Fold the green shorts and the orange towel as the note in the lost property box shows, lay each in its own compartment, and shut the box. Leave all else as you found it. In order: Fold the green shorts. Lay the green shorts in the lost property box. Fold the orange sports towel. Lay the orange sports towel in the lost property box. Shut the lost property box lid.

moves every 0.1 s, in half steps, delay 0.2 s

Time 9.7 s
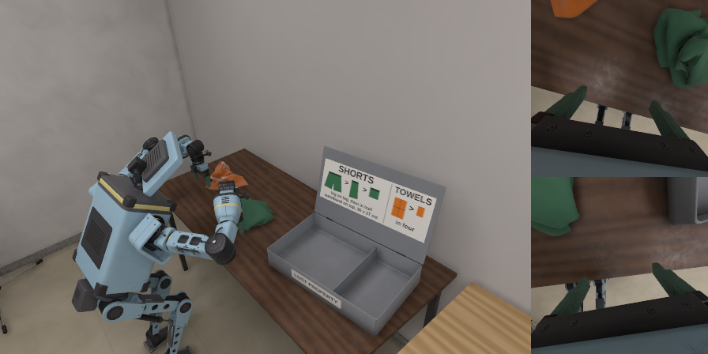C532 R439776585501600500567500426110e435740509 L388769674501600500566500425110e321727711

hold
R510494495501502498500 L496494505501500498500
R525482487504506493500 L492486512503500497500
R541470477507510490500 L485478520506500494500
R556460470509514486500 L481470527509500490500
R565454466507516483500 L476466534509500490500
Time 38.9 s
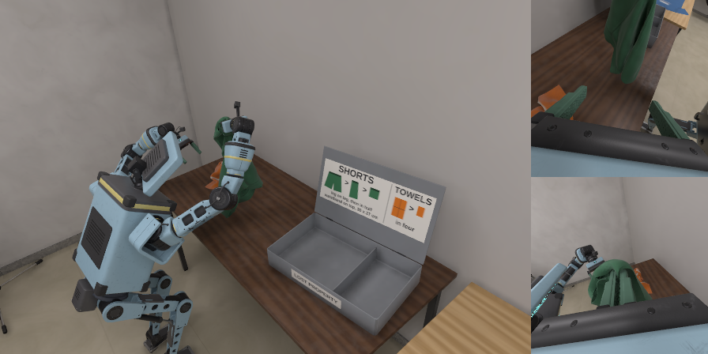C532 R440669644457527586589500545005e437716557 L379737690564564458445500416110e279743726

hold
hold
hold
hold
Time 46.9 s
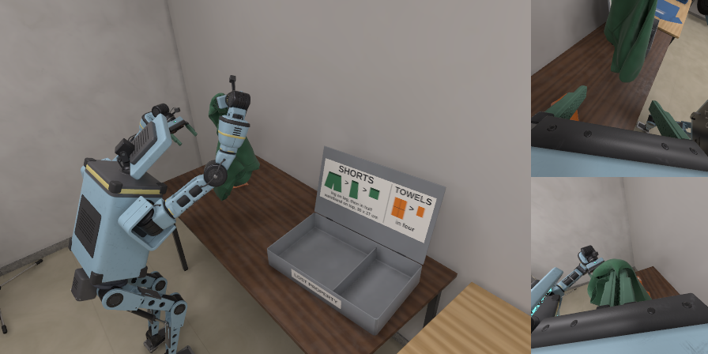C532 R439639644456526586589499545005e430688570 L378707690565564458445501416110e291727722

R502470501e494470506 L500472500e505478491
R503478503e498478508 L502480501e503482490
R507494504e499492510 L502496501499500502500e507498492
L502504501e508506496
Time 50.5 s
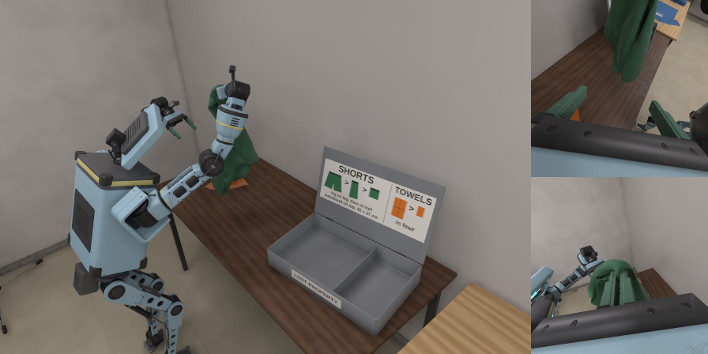C532 R440632645457526586589500545005e428681573 L379700690564564458445500416110e293722720

hold
hold
hold
hold
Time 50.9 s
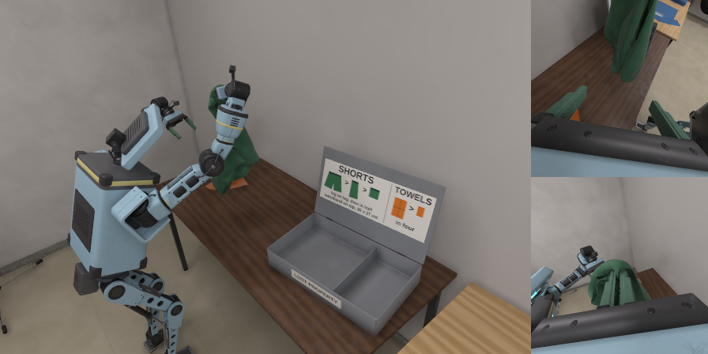C532 R440632645457526586589500545005e428681573 L379700690564564458445500416110e293722720

hold
hold
hold
hold
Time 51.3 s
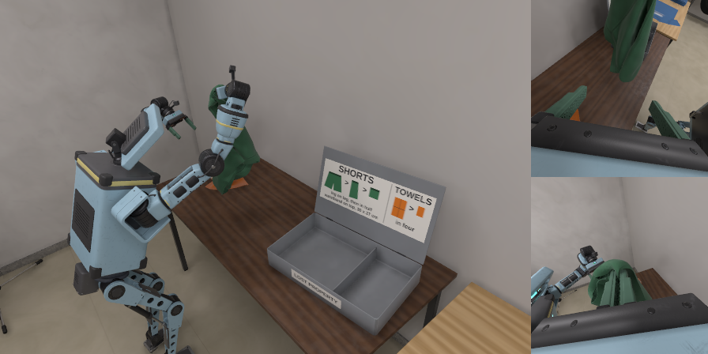C532 R440632645457526586589500545005e428681573 L379700690564564458445500416110e293722720

hold
hold
hold
hold
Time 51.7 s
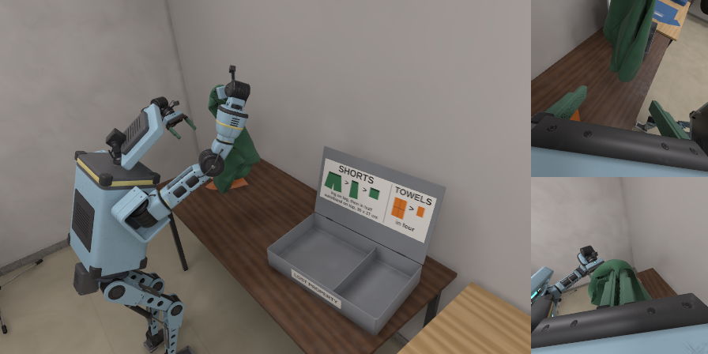C532 R440632645457526586589500545005e428681573 L379700690564564458445500416110e293722720

hold
hold
hold
hold
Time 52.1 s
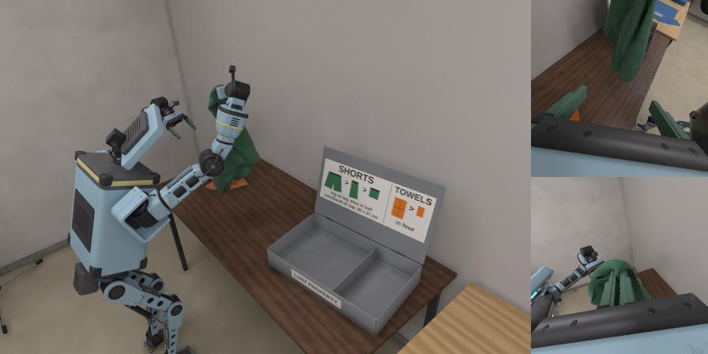C532 R440632645457526586589500545005e428681573 L379700690564564458445500416110e293722720

hold
hold
hold
hold
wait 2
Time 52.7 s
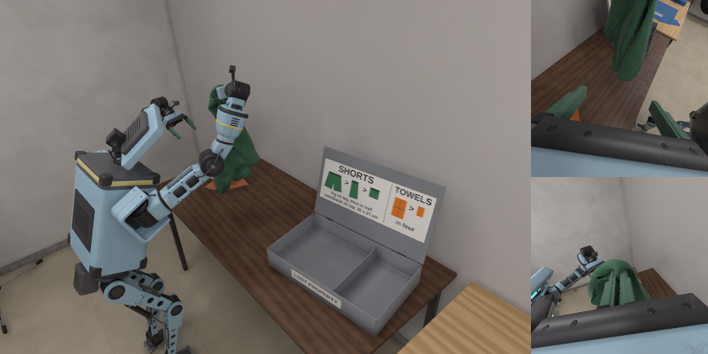C532 R440632645457526586589500545005e428681573 L379700690564564458445500416110e293722720

hold
hold
hold
hold
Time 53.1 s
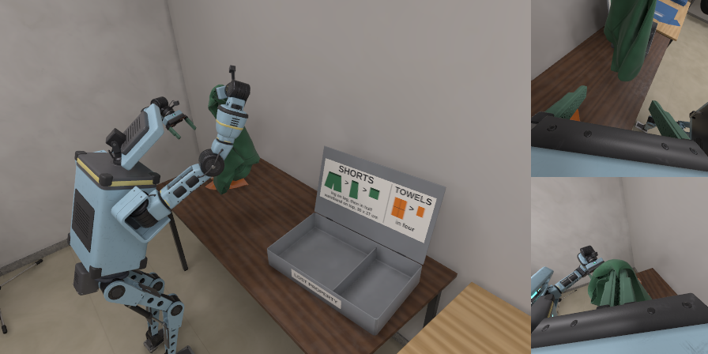C532 R440632645457526586589500545005e428681573 L379700690564564458445500416110e293722720

hold
hold
hold
hold
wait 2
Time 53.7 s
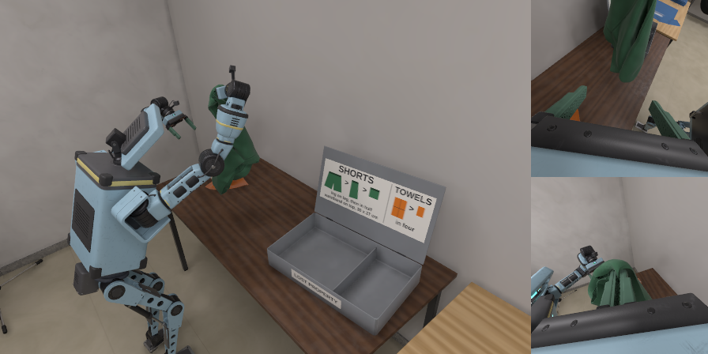C532 R440632645457526586589500545005e428681573 L379700690564564458445500416110e293722720

hold
R494500498502496501500 L502512501498504499470
R490500499502492501500 L504524499495508496500
R485500500502488501500 L508538496494510494500
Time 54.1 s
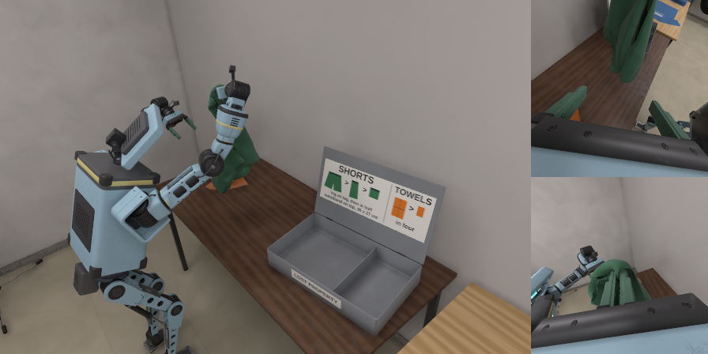C532 R440632644456526586589500545005e428682573 L379700690564564458445500417110e293723720

R480498498504486501500 L508546496494512494500
R478500495503484503500 L508550496494514494500
R478500495503484503500 L508550494492516493500
R480500498501484503500 L508548494492516493500
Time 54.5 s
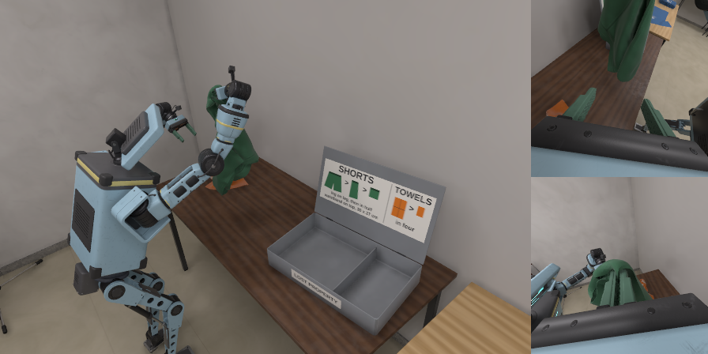C532 R436632644448525582585500553005e428682575 L380708689563560450438499421080e291732719

R478502497502484501500 L508548496492514493500
R478500497504484501500 L506550496492514493500
R478500495503484503500 L508552496492516493500
R480500496501484503500 L508550496494516494500
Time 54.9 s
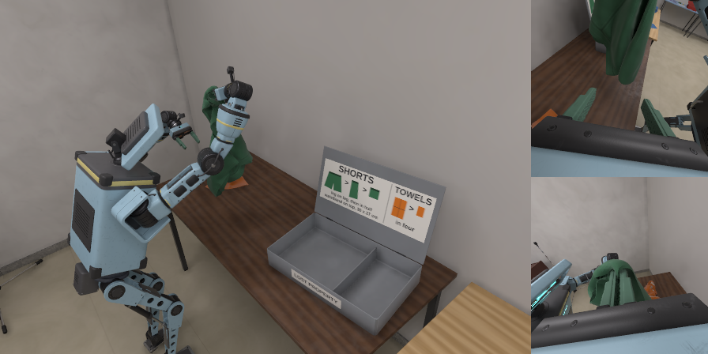C532 R431632643438523575578500563005e427682577 L382719688559553439429497429080e291742717

R480500498502484501500 L508548494494514494500
R478500497502484501500 L506548496492514493500
R478500495503484503500 L506550496492514493500
R478500495503482503500 L508550496494514494500
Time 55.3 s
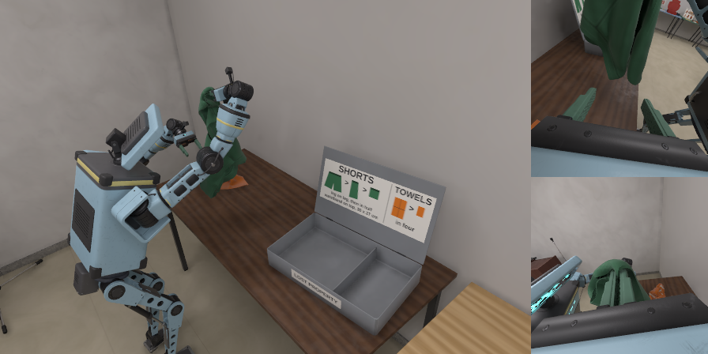C532 R427632643430521568569500572005e425681579 L384730687554546430422498438080e291750713

R480502496501482503500 L508548496494516494500
R480500496502484501500 L506548496491516495500
R478500495502484501500 L506550496491514495500
R478500495503484503500 L506550496494514494500
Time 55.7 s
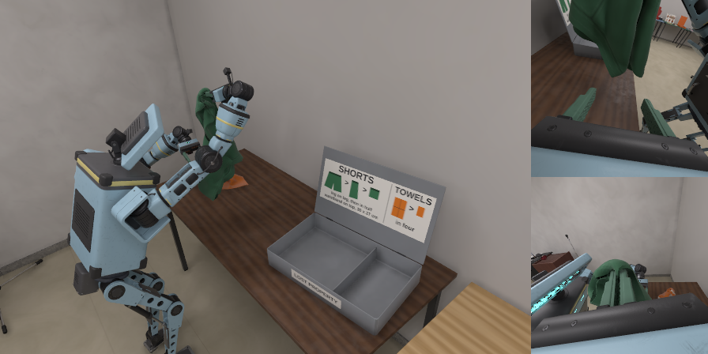C532 R422633642421519558560500580005e424680581 L385741687547539421415498448080e294756710

R480500496503484503500 L508546496494514494500
R486500498501488503500 L505540497493512496500e512510489
R488500498502492501500 L503528499495508496500
R492500498502494501500 L500514500
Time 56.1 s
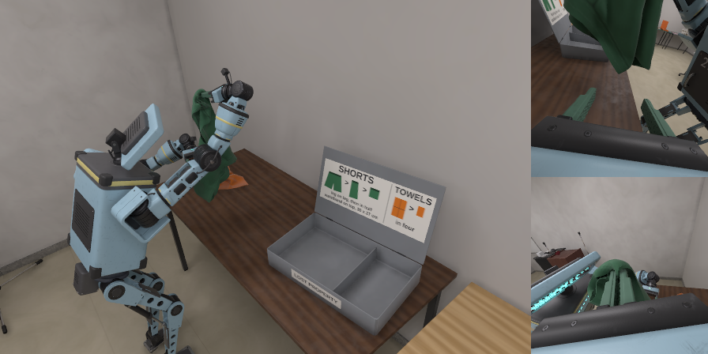C532 R418633641415517549550500587005e422680584 L387751686540532414410499457080e297760706

hold
hold
hold
hold
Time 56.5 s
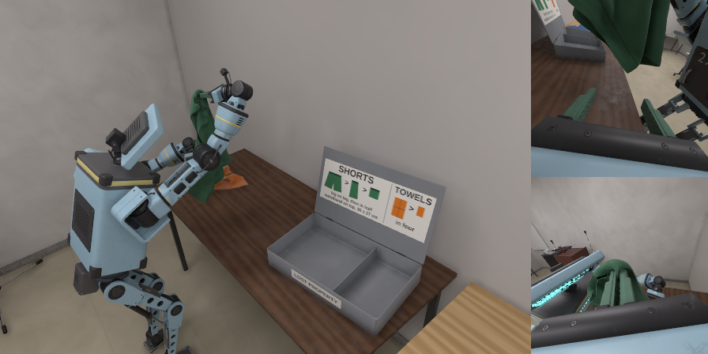C532 R417633641413517546547499588005e422680584 L387754686538531413409500460080e297760706

hold
hold
hold
hold
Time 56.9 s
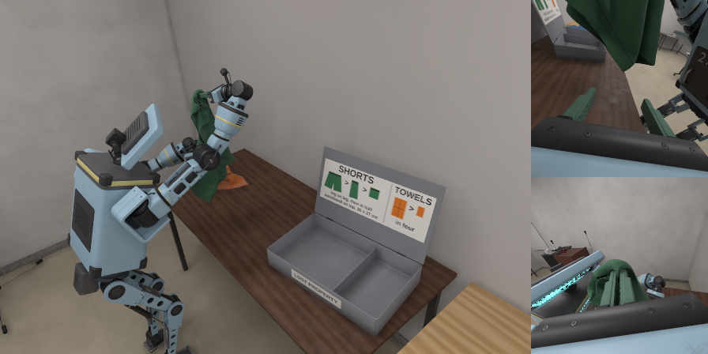C532 R417633641413517546547499588005e422680584 L387754686539531413409500459080e297760706

hold
hold
hold
hold
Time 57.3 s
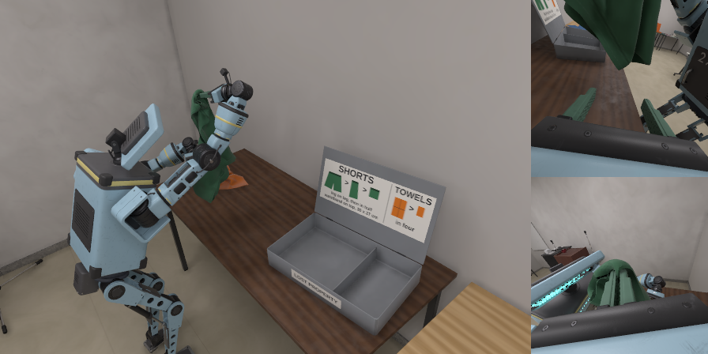C532 R417633641413517546547499588005e422680584 L387754686539531413409500459080e297760706

hold
hold
hold
hold
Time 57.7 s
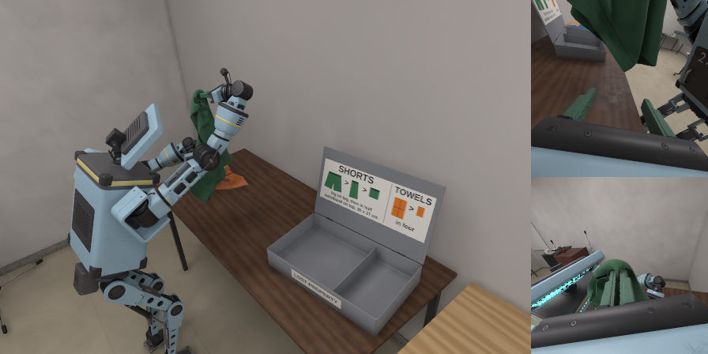C532 R417633641413517546547499588005e422680584 L387754686539531413409500459080e297760706

hold
hold
hold
hold
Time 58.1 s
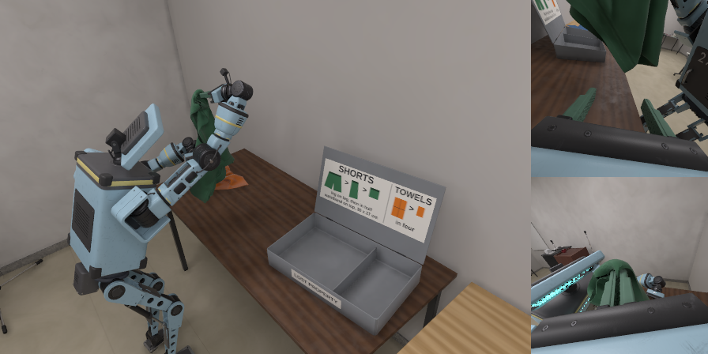C532 R417633641413517546547499588005e422680584 L387754686539531413409500459080e297760706

hold
hold
hold
hold
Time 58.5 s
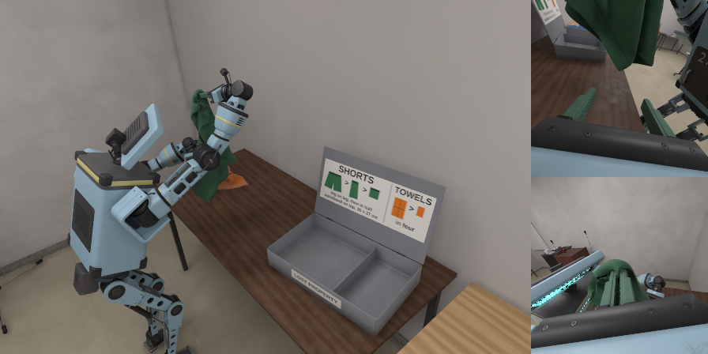C532 R417633641413517546547499588005e422680584 L387754686539531413409500459080e297760706

hold
hold
hold
hold
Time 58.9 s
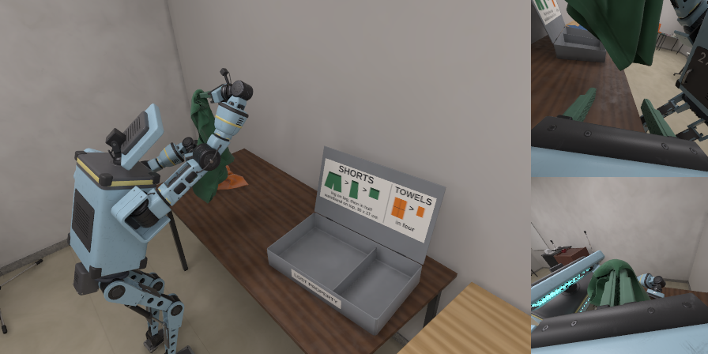C532 R417633641413517546547499588005e422680584 L387754686539531413409500459080e297760706

hold
hold
hold
hold
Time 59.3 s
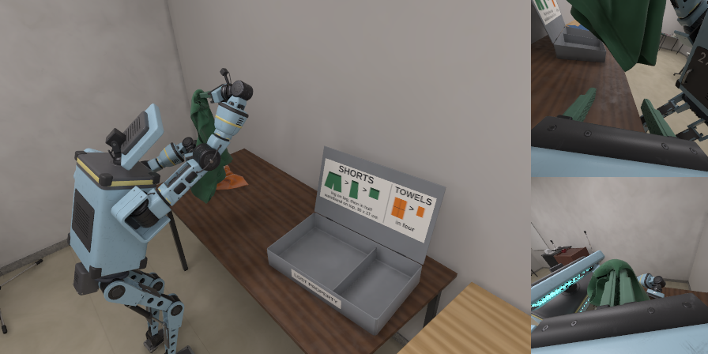C532 R417633641413517546547499588005e422680584 L387754686539531413409500459080e297760706

hold
hold
hold
hold
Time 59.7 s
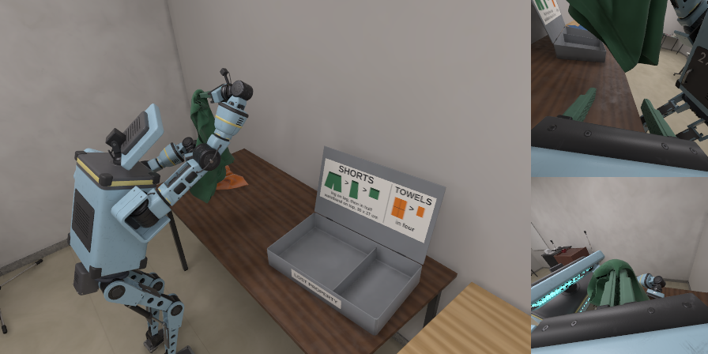C532 R417633641413517546547499588005e422680584 L387754686539531413409500459080e297760706

hold
hold
hold
hold
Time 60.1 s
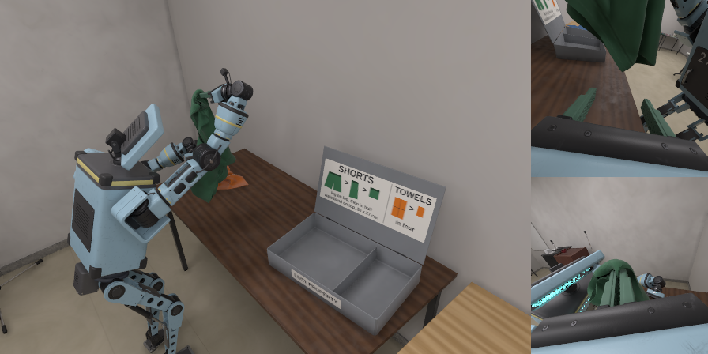C532 R417633641413517546547499588005e422680584 L387754686539531413409500459080e297760706

hold
hold
hold
hold
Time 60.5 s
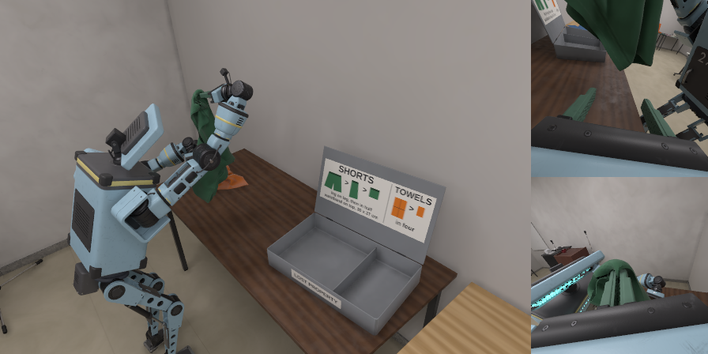C532 R417633641413517546547499588005e422680584 L387754686539531413409500459080e297760706

hold
hold
hold
hold
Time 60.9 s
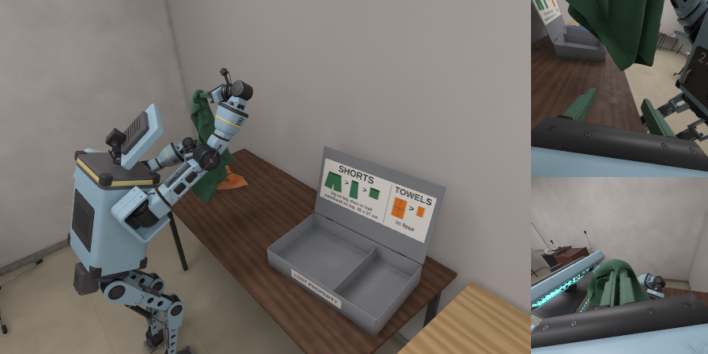C532 R417633641413517546547499588005e422680584 L387754686539531413409500459080e297760706

hold
hold
hold
hold
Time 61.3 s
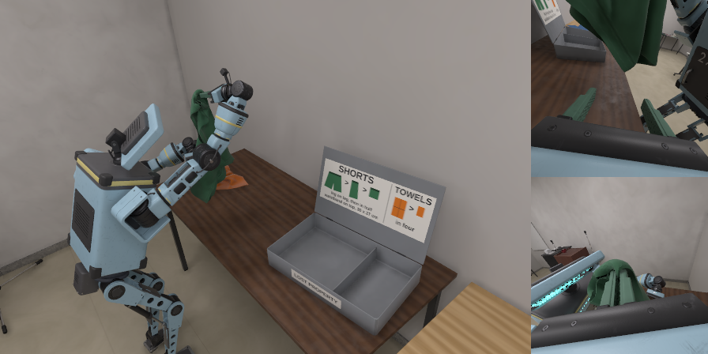C532 R417633641413517546547499588005e422680584 L387754686539531413409500459080e297760706

hold
hold
hold
hold
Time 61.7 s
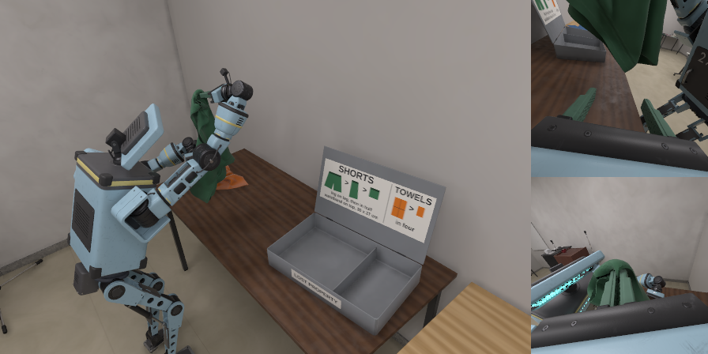C532 R417633641413517546547499588005e422680584 L387754686539531413409500459080e297760706

hold
hold
hold
hold
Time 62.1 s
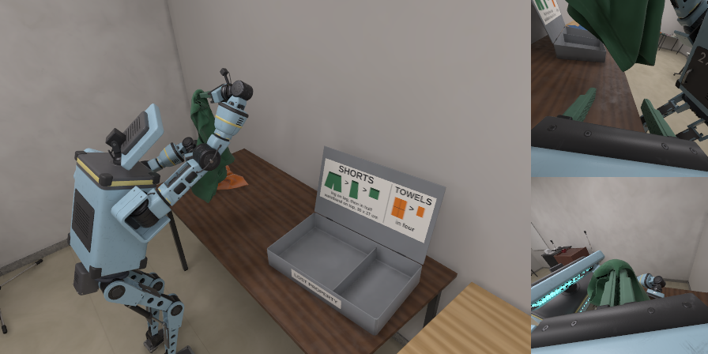C532 R417633641413517546547499588005e422680584 L387754686539531413409500459080e297760706

hold
hold
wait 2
L502502494494502504490
L503502490486502510500
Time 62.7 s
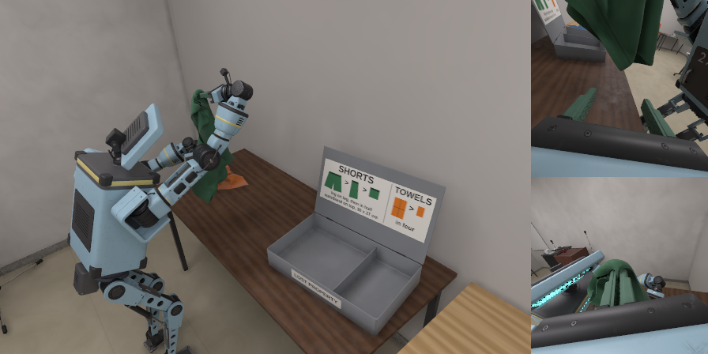C532 R417633641413517546547499588005e422680584 L387754686539531413409500459080e297760706

L505502485481502515500
L506504481477502520500
L504506480474502521500
L504504480474502521500
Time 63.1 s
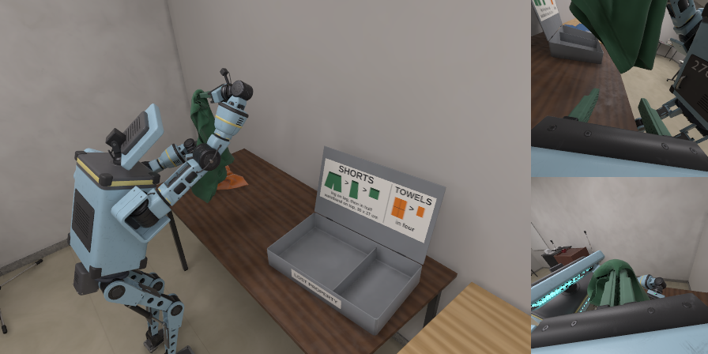C532 R417633641413517546547499588005e422680584 L388755683535524409409487462070e300762704

L506504481474502521500
L507504479474502521500
L506504481474502521500
L508504482472502521500
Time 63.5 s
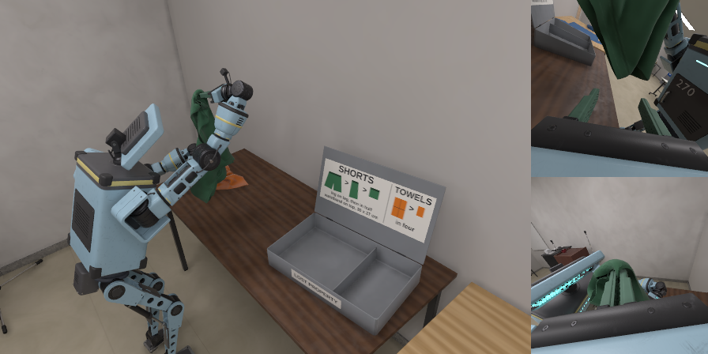C532 R417633641413517546547499588005e422680584 L389756679530511405412465468070e303765701

L508504482472502521500
L506504481474502521500
L506504483474502521500e502510488
L507504483474502521500
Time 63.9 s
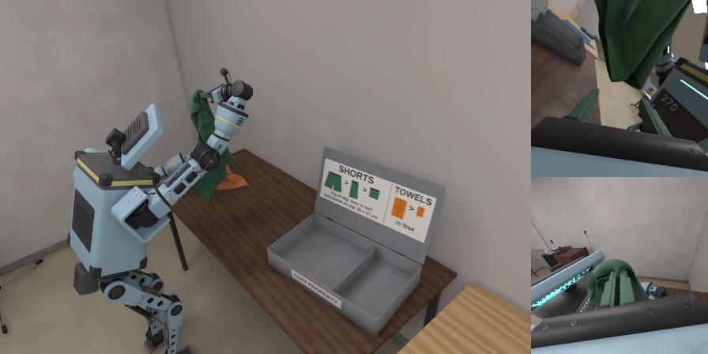C532 R417633641413517546547499588005e422680584 L391756675528497404419446478070e305768697

L507502483474502521500
L508504482474502521500
L508504482474502521500
L507504483474502521500
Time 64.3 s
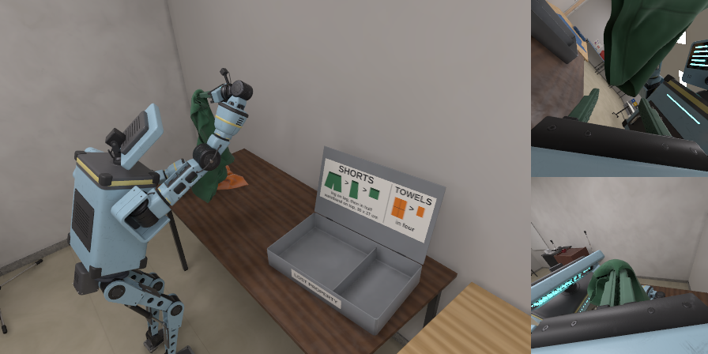C532 R417633641413517546547499588005e422680584 L392757671528482406429430492070e305771693

L509504484472502521500
L509504484472502521500
L507506483474502521500
L509504484474502521500
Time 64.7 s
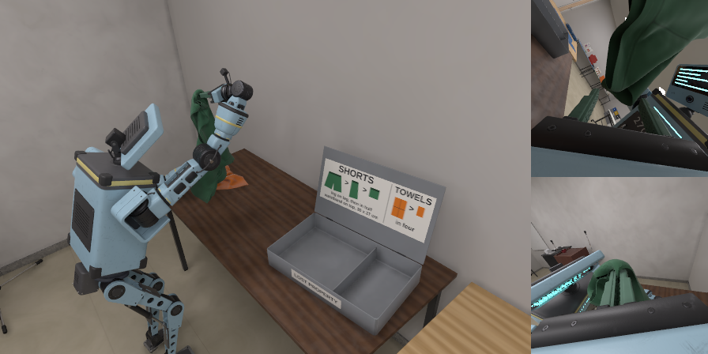C532 R417633641413517546547499588005e422680584 L394758668530468410441420509070e305776689

L509504484474502521500e497526470
L509504486475502519500e496526467
L506504487480502517500e496522473
L505502491486502512500e496516480
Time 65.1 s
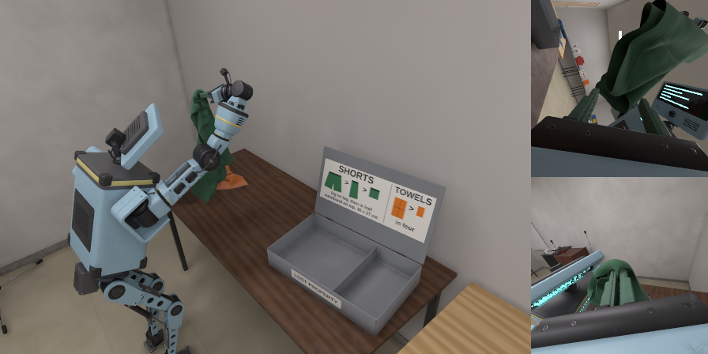C532 R417633641413517546547499588005e422680584 L396759664535457417455414526070e304781682

L504502495492500506500e498508487
hold
L500500500500500500500
hold
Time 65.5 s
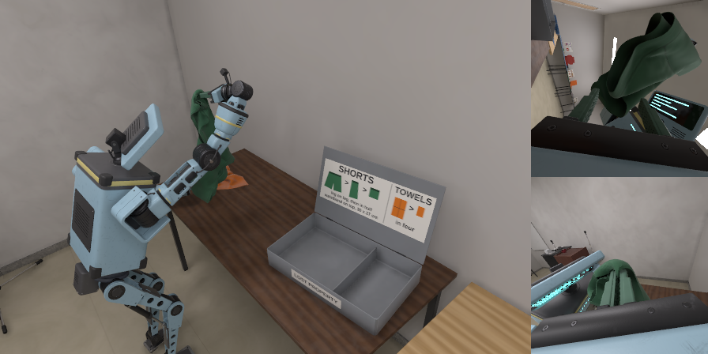C532 R417633641413517546547499588005e422680584 L397760663537452421462414534070e304783680

hold
hold
hold
hold
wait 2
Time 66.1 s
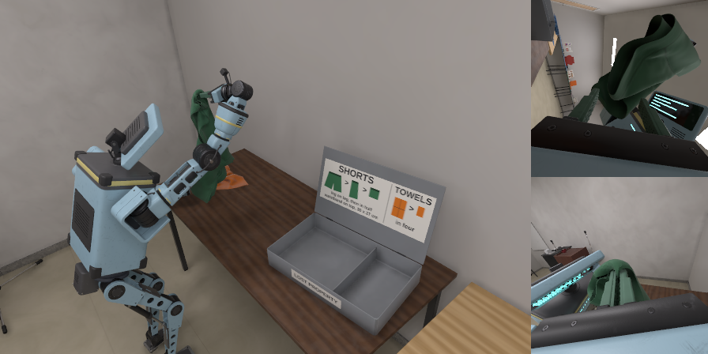C532 R417633641413517546547499588005e422680584 L397760663537452421462414534070e304783680

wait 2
L502496492
L506492481
L510488470
L512484464
L513482460
L512482462
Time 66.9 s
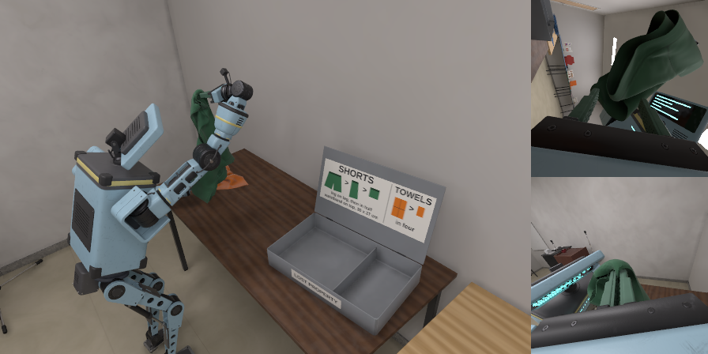C532 R417633641413517546547499588005e422680584 L399758658537452421462414534070e304784677

L510486470
L507490479
L504496489
hold
